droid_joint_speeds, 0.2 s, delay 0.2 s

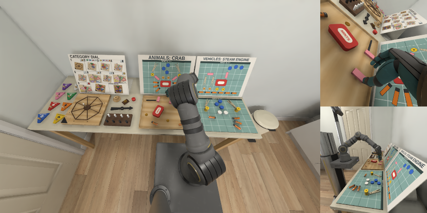R joints -31 50 -44 90 -101 -69 61, 527 98 70, 0 0 -100, 26 97 0, 38, tips 12 14 105, 17 64 106, 3 65 106. Torso joints 480. Base. Camera 11 162 700, 56 2 -83, 4 -100 0

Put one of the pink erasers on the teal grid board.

[0.10, 0.23, 0.15, -0.04, 0.16, 0.11, -0.19, 0.61, -0.002, 0.001, 0.002, 0.000, 0.000, 0.000, 0.000, -0.005, 0.000, 0.000, 0.000, 0.000, 0.00]
